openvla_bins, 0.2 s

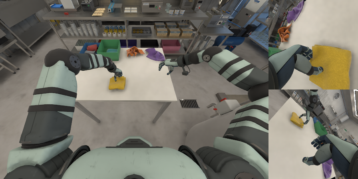R 208 -127 624, -15 47 87, -84 -53 14, 50, tips 13 8 104, 18 70 105, 3 71 105, -11 71 102. L -135 -91 747, -13 71 69, -53 54 -66, 45, tips 13 -11 104, 18 -68 105, 3 -69 105, -10 -69 102. Base. Head 0 56. Camera 1412, 0 -56 -83

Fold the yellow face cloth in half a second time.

128 128 128 128 128 128 159 128 128 128 128 128 128 128 128 128 128 128 128 126 130 128 128 122 119 141 128 128 128 128 128 128 128 128 128 128 128 128 128 128 128 128 128
